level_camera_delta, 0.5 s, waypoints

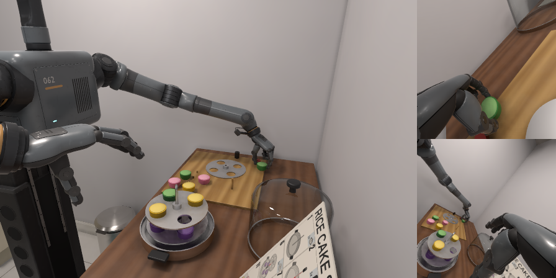R -183 212 391, 35 86 37, 60 -50 62, 96, tips 17 -13 122, 29 106 123, 6 107 125, -18 107 121. L 256 504 1026, 1 100 0, -83 1 56, 30, tips 17 -14 124, 26 -76 125, 6 -44 75, -13 -40 67. Base. Camera 544, 0 35 94, 100 -1 0

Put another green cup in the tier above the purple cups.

R500500500 L501482498500500500483t501487499i499513498m500500495r500500495 B500500500
